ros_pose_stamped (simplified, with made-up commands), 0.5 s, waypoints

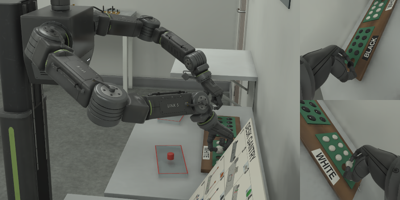R 613 -150 817, 0 -1 -100, 94 35 0, 9, tips 15 24 90, 15 53 92, 5 38 53, -9 35 47, -18 35 43. L 576 200 830, -1 0 -100, -88 48 1, 9, tips 15 -24 90, 15 -53 91, 5 -38 52, -8 -35 47, -18 -35 43. Base. Camera 588 -1481 1456, -14 93 -33, 99 16 1
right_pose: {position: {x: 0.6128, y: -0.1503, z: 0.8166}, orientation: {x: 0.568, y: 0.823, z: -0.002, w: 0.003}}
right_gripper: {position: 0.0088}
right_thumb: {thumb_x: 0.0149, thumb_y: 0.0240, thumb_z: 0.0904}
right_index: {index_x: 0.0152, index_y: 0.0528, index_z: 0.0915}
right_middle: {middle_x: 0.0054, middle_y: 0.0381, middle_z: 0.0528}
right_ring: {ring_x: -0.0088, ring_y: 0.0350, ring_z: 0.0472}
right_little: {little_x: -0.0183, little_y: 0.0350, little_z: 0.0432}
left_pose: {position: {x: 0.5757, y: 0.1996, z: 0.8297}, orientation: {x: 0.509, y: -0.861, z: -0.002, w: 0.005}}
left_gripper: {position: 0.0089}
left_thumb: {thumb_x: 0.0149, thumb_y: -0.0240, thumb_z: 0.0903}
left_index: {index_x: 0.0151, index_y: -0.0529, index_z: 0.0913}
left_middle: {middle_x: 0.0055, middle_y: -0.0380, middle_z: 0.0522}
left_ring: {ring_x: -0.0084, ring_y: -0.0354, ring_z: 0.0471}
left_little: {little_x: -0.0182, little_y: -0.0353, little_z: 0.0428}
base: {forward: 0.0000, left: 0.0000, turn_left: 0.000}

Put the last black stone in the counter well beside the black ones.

right_pose: {position: {x: 0.6127, y: -0.1505, z: 0.8169}, orientation: {x: 0.568, y: 0.823, z: -0.002, w: 0.002}}
right_gripper: {position: 0.0000}
right_thumb: {thumb_x: 0.0155, thumb_y: 0.0304, thumb_z: 0.0876}
right_index: {index_x: 0.0163, index_y: 0.0458, index_z: 0.0884}
right_middle: {middle_x: 0.0054, middle_y: 0.0381, middle_z: 0.0527}
right_ring: {ring_x: -0.0090, ring_y: 0.0352, ring_z: 0.0469}
right_little: {little_x: -0.0178, little_y: 0.0345, little_z: 0.0436}
left_pose: {position: {x: 0.6074, y: 0.1868, z: 0.8167}, orientation: {x: 0.580, y: -0.815, z: 0.000, w: 0.001}}
left_gripper: {position: 0.0000}
left_thumb: {thumb_x: 0.0152, thumb_y: -0.0284, thumb_z: 0.0882}
left_index: {index_x: 0.0159, index_y: -0.0474, index_z: 0.0888}
left_middle: {middle_x: 0.0055, middle_y: -0.0380, middle_z: 0.0521}
left_ring: {ring_x: -0.0085, ring_y: -0.0356, ring_z: 0.0471}
left_little: {little_x: -0.0178, little_y: -0.0349, little_z: 0.0432}
